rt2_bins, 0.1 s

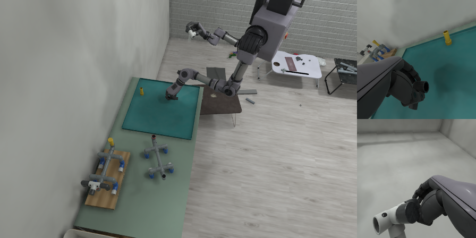R 569 -63 363, 64 76 4, 54 -49 69, 26, tips 13 27 123, 23 70 127, 5 66 127, -12 43 55, -28 40 51. L 437 374 100, 0 0 -100, -48 -88 0, 27, tips 15 -24 124, 22 -64 125, 5 -67 125, -12 -42 56, -28 -40 51. Base. Camera -171 1324 1428, 28 -50 -82, -85 -53 3

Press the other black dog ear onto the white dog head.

0 128 128 128 128 128 128 227 128 128 128 128 128 128 128 128 128 128 128 128 128 128 128 128 128 128 128 128 128 223 128 128 128 128 128 128 128 129 128 128 128 128 128 128 128 127 131 128
